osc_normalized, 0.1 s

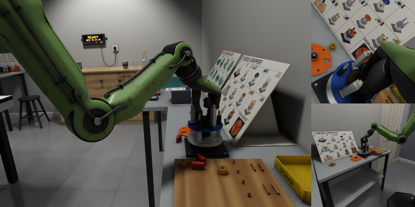R 565 -226 115, -1 -1 -100, 97 -22 0, 3, tips 15 34 124, 16 59 125, 7 44 67, -10 40 59. Base. Camera 55 -676 352, 56 78 -27, 81 -59 -5

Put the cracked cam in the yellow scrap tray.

[0.000, 0.000, 0.018, 0.000, 0.000, 0.000, 1.00, 0.000, 0.000, 0.000, 0.000, 0.000, 0.000, 0.000, 0.000, 0.000, 0.000, 0.000, 0.000, 0.000, 0.000, 0.000]
